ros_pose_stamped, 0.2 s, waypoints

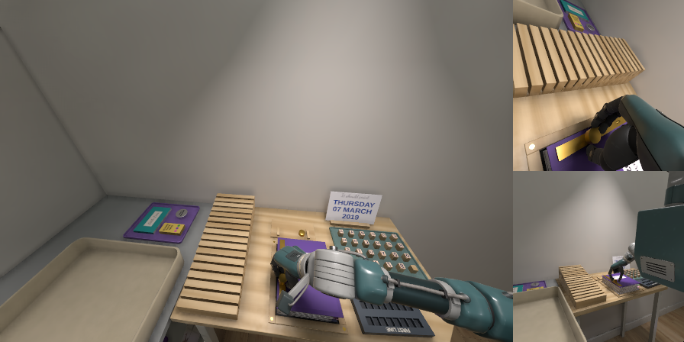R 388 -83 75, 1 -2 -100, 84 54 0, 26, tips 14 26 124, 24 68 126, 6 67 125, -10 41 57, -22 41 51. Base. Camera 141 -5 608, 84 0 -55, 0 -100 0
pose: {position: {x: 0.3884, y: -0.0828, z: 0.0749}, orientation: {x: 0.481, y: 0.877, z: -0.005, w: 0.007}}
gripper: {position: 0.0259}
thumb: {thumb_x: 0.0141, thumb_y: 0.0264, thumb_z: 0.1242}
index: {index_x: 0.0237, index_y: 0.0679, index_z: 0.1256}
middle: {middle_x: 0.0056, middle_y: 0.0666, middle_z: 0.1248}
ring: {ring_x: -0.0097, ring_y: 0.0406, ring_z: 0.0568}
little: {little_x: -0.0217, little_y: 0.0414, little_z: 0.0513}
base: {forward: 0.0000, left: 0.0000, turn_left: 0.000}

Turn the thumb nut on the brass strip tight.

pose: {position: {x: 0.3897, y: -0.0810, z: 0.0748}, orientation: {x: 0.298, y: 0.955, z: -0.001, w: 0.002}}
gripper: {position: 0.0285}
thumb: {thumb_x: 0.0146, thumb_y: 0.0251, thumb_z: 0.1242}
index: {index_x: 0.0236, index_y: 0.0694, index_z: 0.1256}
middle: {middle_x: 0.0056, middle_y: 0.0678, middle_z: 0.1248}
ring: {ring_x: -0.0097, ring_y: 0.0411, ring_z: 0.0599}
little: {little_x: -0.0218, little_y: 0.0403, little_z: 0.0539}
